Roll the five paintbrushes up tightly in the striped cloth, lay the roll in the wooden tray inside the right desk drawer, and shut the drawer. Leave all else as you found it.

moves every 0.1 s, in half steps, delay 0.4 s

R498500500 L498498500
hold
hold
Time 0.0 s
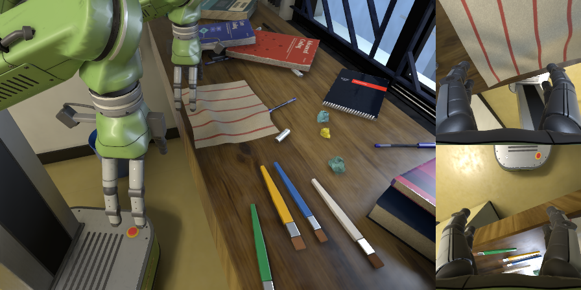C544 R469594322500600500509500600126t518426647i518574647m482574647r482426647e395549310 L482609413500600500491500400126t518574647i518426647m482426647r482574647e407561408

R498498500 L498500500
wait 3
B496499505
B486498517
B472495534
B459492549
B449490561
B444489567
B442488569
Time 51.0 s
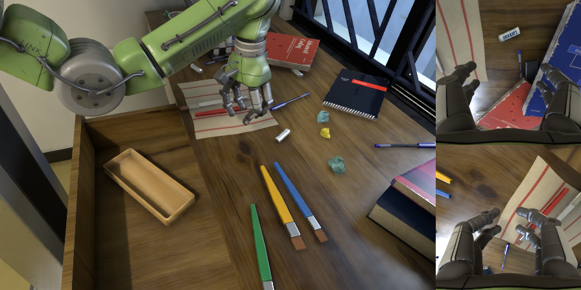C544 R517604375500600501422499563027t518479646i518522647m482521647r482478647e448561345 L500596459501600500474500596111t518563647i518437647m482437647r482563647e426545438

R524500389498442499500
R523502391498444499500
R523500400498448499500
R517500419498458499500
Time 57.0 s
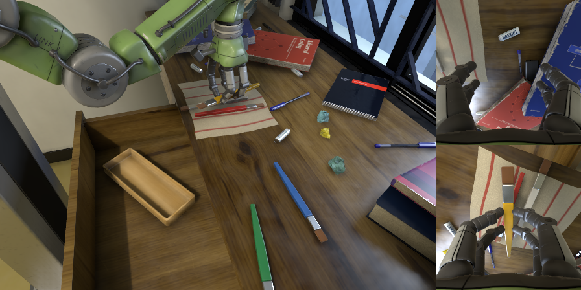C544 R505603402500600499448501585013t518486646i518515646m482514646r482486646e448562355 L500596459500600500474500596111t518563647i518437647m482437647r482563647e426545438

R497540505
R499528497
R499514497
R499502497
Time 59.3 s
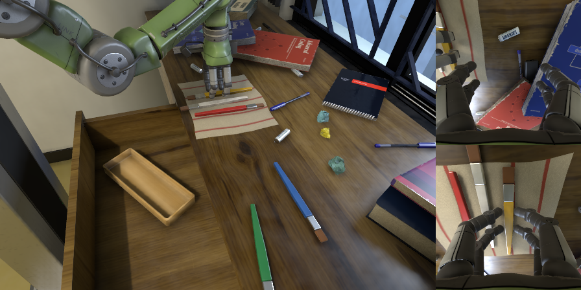C544 R500612418500600500474500597019t518482646i518518646m482517647r482483647e448562362 L500596459501600500474500596111t518563647i518437647m482437647r482563647e426545438

R492518462
R496526480
R498526495
R497516501
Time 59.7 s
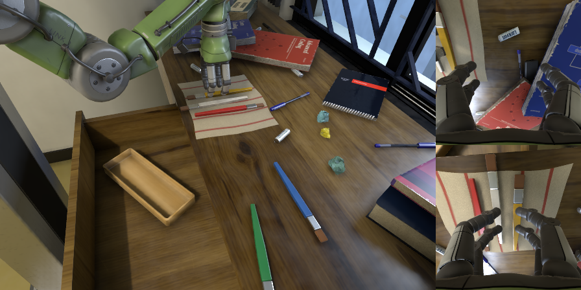C544 R499608412500600501474500596024t518480646i518520646m482520647r482480647e446564358 L500596459501600500474500596111t518563647i518437647m482437647r482563647e426545438

hold
R498498499
hold
Rt500502500i500497500m500497500r500503500
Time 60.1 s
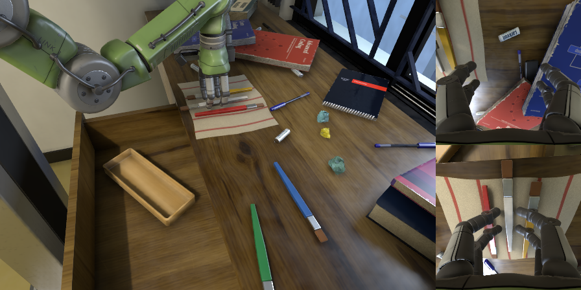C544 R498614407500600500473500596025t518480646i518521646m482520647r482480647e443566354 L500596459500600500474500596111t518563647i518437647m482437647r482563647e426545438

Rt500505500i500495500m500495500r500505500
Rm500495500r500505500
Rt500505500i500495500m500495500r500506500
Rt500505500i500495500m500495500r500506500
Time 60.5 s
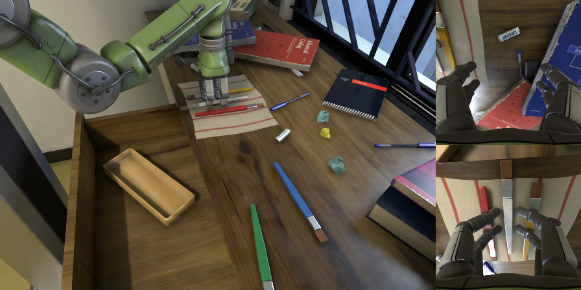C544 R498614407500600500473500596025t518480646i518521646m482520647r482480647e443566354 L500596459501600500474500596111t518563647i518437647m482437647r482563647e426545438

Rt500505500i500495500m500495500r500506500
Rt500502499i500496498m500496498r500504498
Rt500506497i500490495m500489495r500510495
Rt500510495i500484493m500484492r500516492
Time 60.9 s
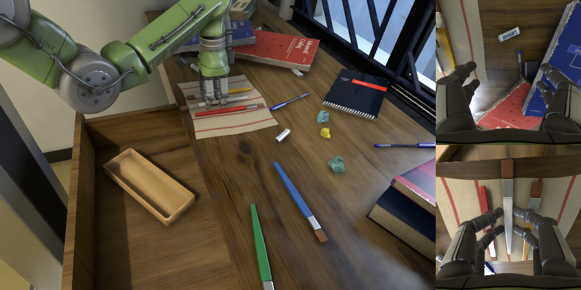C544 R498614407500600500473500596014t518486647i518515647m482515647r482486647e443566354 L500596459501600500474500596111t518563647i518437647m482437647r482563647e426545438

Rt500511495i500484493m500483493r500517492
R500498500m500484493
R506492501
R513490502t500508497i500489496m500488495r500514495
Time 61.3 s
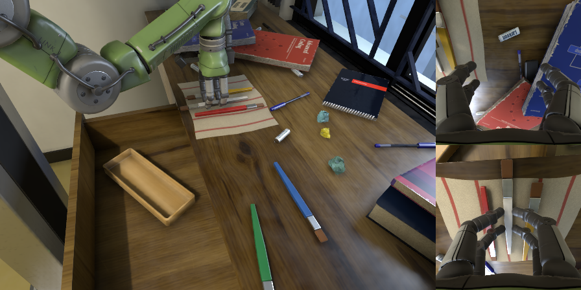C544 R498614407500600500473500596011t518486646i518514646m482514646r482487647e443566354 L500596459501600500474500596111t518563647i518437647m482437647r482563647e426545438

R522494504t500507497i500487494m500486494r500512495
R530498506
R526504506
R516506503
